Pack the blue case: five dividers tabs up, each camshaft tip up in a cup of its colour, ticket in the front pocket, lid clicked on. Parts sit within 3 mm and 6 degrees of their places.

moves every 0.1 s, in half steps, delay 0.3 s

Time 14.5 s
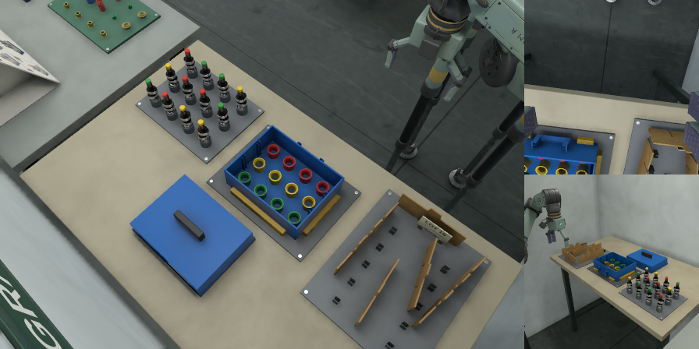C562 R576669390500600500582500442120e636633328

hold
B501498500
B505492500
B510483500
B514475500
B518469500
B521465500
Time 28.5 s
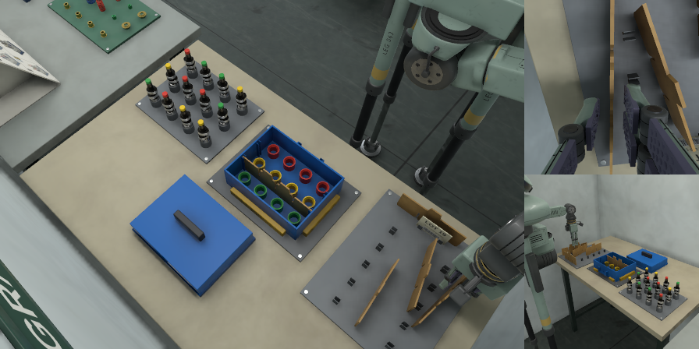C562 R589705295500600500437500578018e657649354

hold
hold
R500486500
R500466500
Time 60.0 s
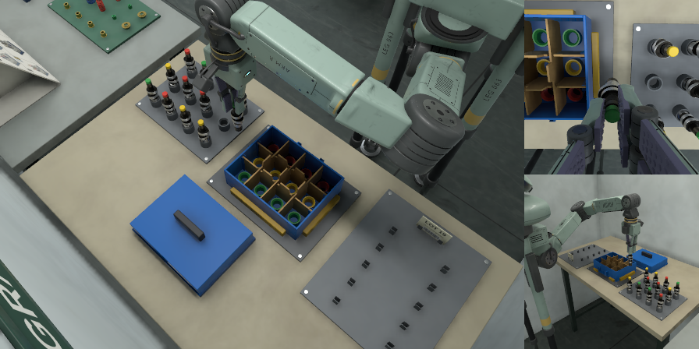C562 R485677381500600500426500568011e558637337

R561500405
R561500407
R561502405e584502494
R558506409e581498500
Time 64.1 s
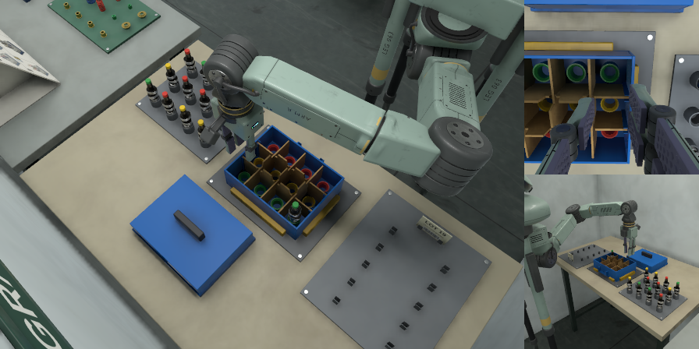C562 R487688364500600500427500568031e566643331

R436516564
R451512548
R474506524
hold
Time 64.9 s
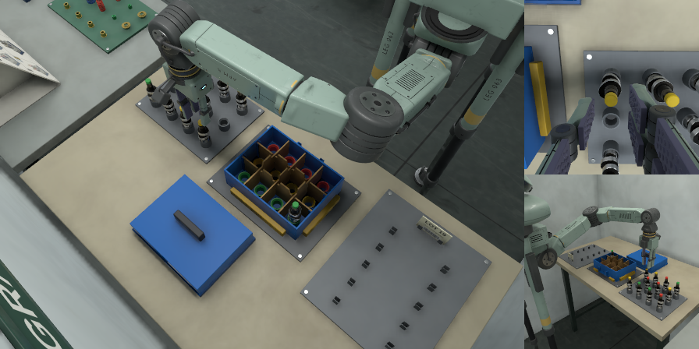C562 R461692390500600500426500568031e539643345

R500530498
R500534500
R500532500500500500474
R500520500
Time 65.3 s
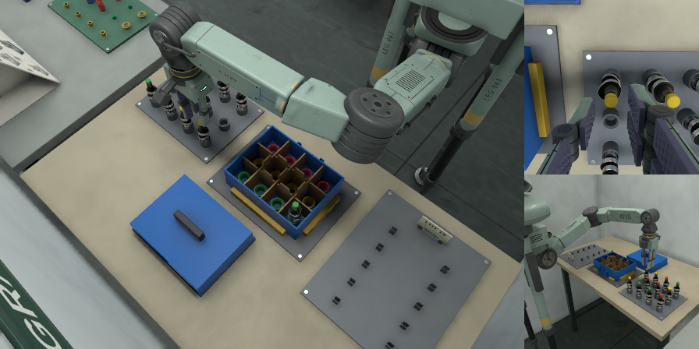C562 R462694390500600500426500568027e539644345

hold
hold
hold
R500484500
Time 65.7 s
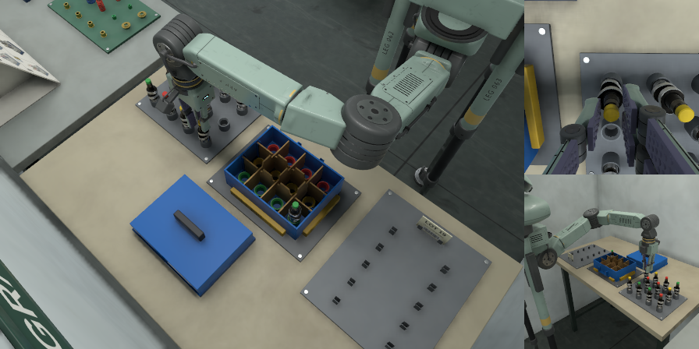C562 R461700390500600500426500568016e539646344

R502464498
R507434497
R516416491
R542424471
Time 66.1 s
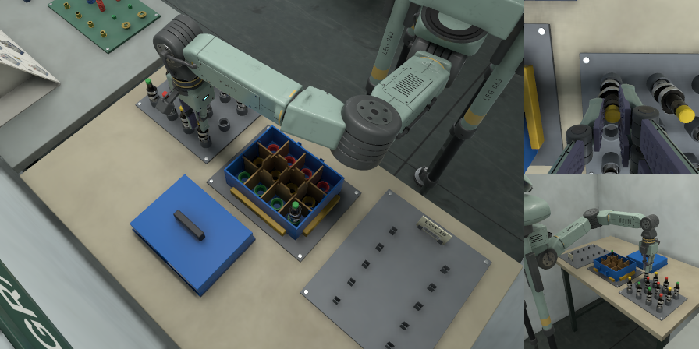C562 R461699390500600500426500568012e539646344

R568452449e567484463
R584468437e583494453
R586472438
R590472436
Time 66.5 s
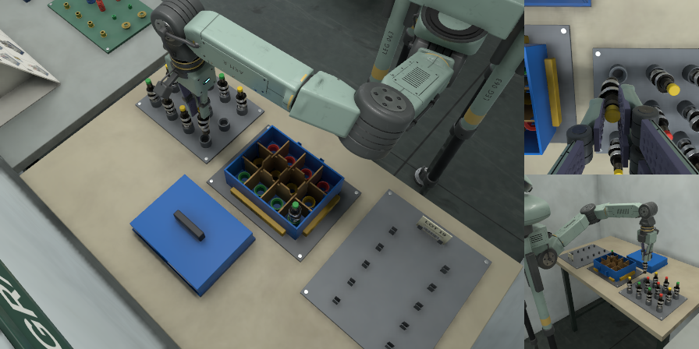C562 R466684387500600500427500568012e544639344

R590474436
R588482438
R588488436
R588494436e593520477
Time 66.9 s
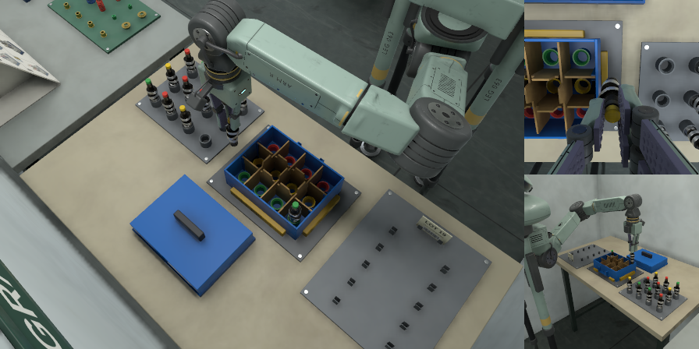C562 R481679375499600500426499568012e563637334

R592498435e592526481
R592504435
R586512438e600514499
R567524453e586500509
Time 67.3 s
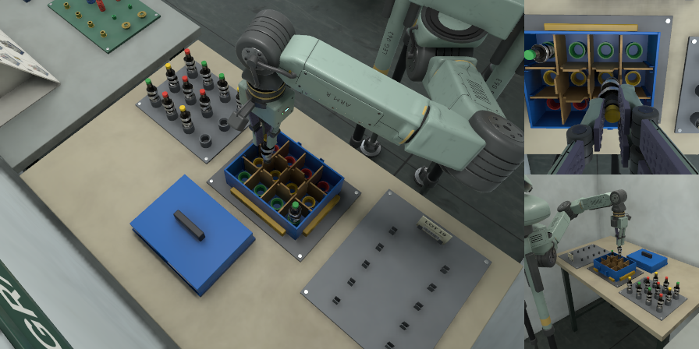C562 R502675360499600500427500568012e583639329

R544530469e558500508
R521520485
hold
hold
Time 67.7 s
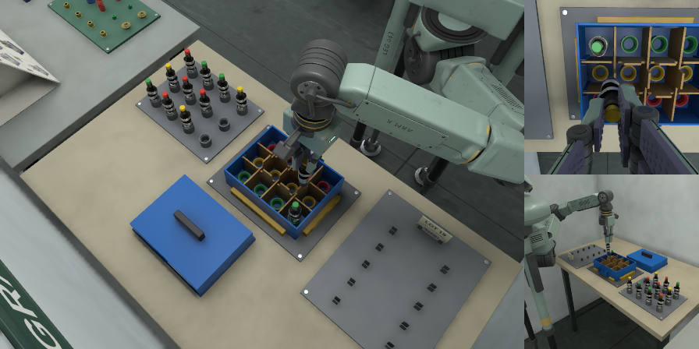C562 R519678348500600500426499568012e604643328

hold
R500528500
R500556500
R500566498
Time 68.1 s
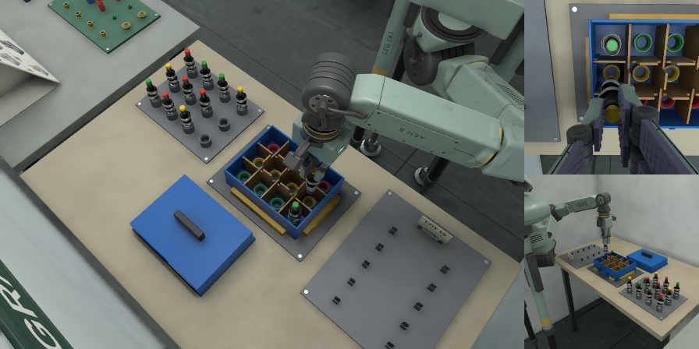C562 R522680346500600500427500568012e607643328

R500560500
R500550500
R500540500
R500526500
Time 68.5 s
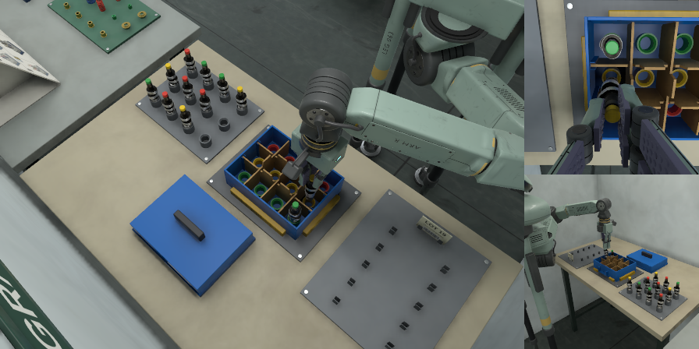C562 R522689346500600500427500568012e608647327

R500514500
R500506500
hold
hold
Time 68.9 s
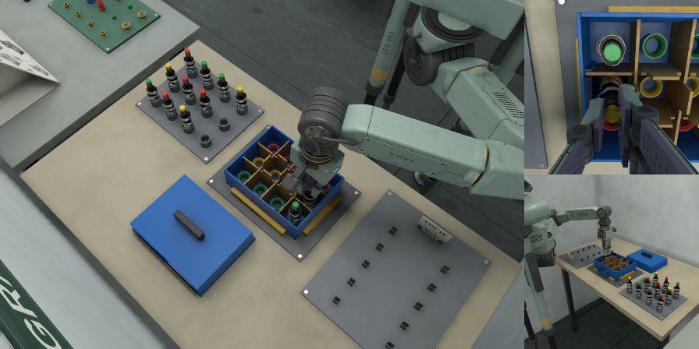C562 R522699346500600500427500568012e609652326

R500502500500500500511
hold
hold
hold
hold
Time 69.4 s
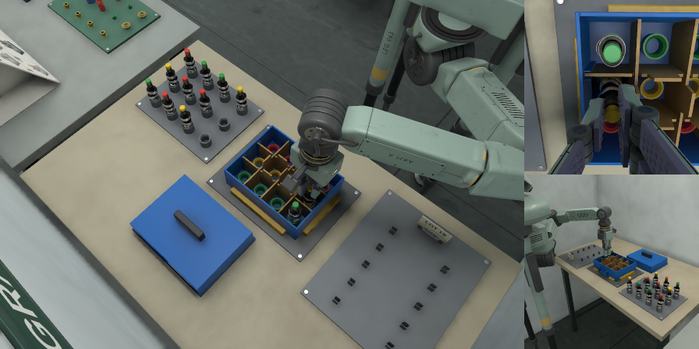C562 R522699346500600500427500568012e609652326

hold
R500486500
R500464500
R497438504500500500508
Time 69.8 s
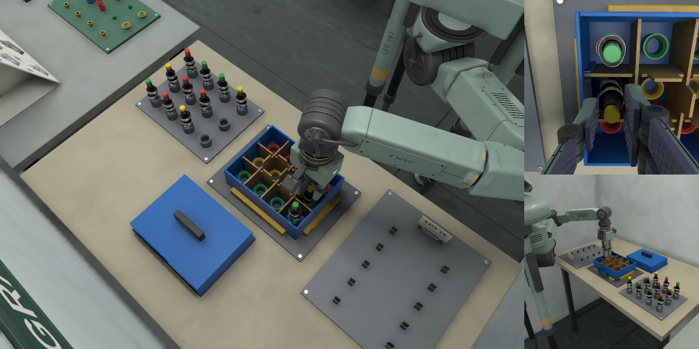C562 R522700346500600500427500568023e609652326

R494416513
R482430535e466464506
R462470567
R448502589
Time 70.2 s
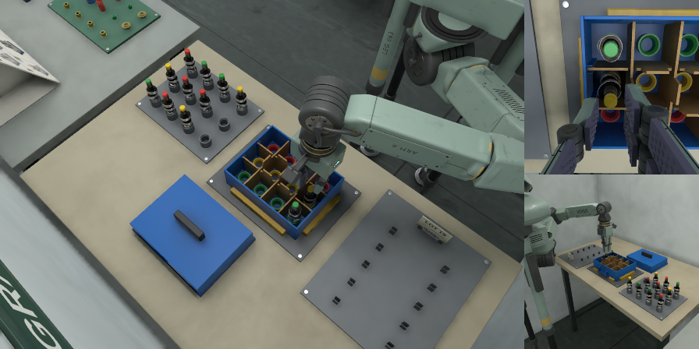C562 R522690346500600500426500568025e608648326

R445514594
R443516598
R445516594e411484511
R445516594e397512507
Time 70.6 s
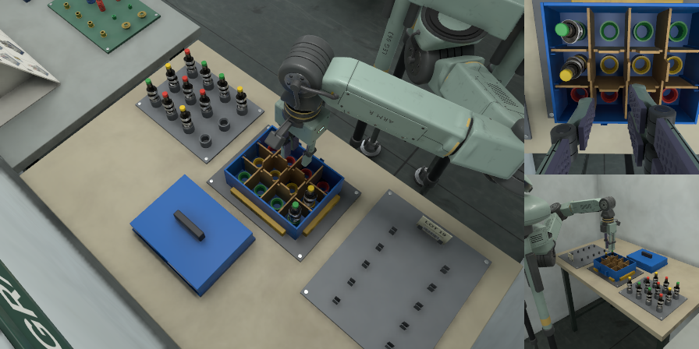C562 R513684361500600500427500568031e598641328

R445514594e395516510
R445516596e401500524
R445516596e397506531
R445514594e395522533
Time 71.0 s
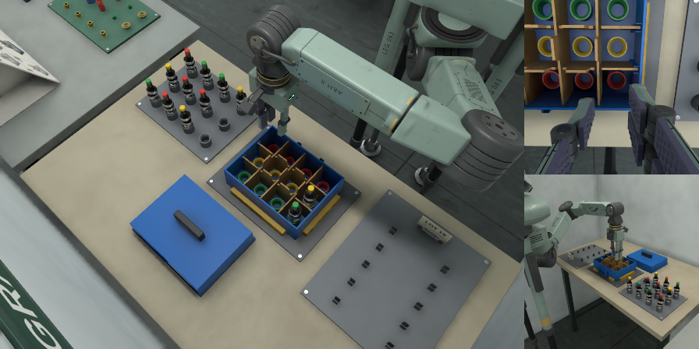C562 R502687381501600500427501568031e578638330

R445516594e398516541
R451514585
R462510567
R477506541
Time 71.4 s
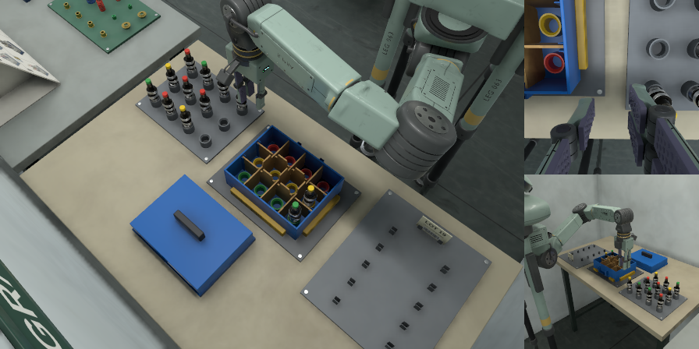C562 R490691401501600500426500568031e556640336

R489502518
hold
hold
hold
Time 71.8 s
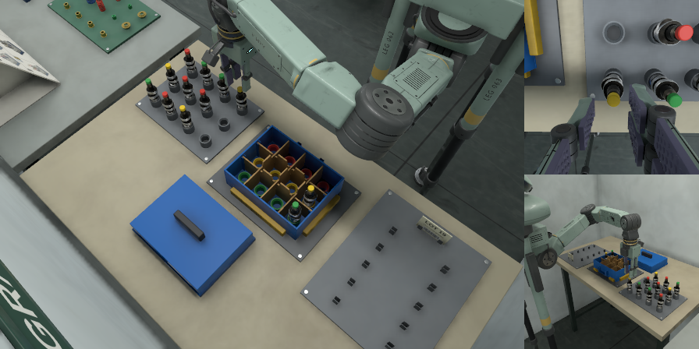C562 R484693414500600500427500568031e542640345

hold
R500516500500500500495
R500532500
R500538500
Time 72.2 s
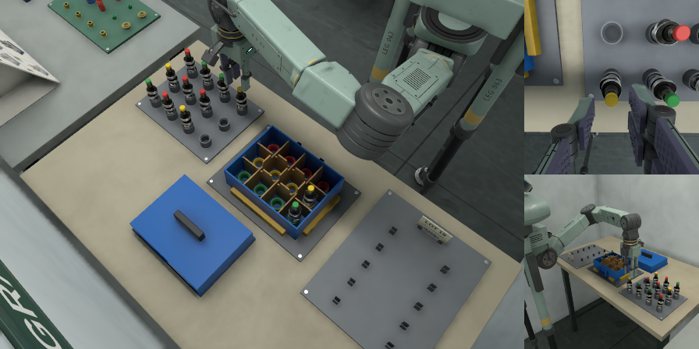C562 R484692414500600500426500568031e542640345

R500532500500502500474
R502520500
R500506500500500500500
hold
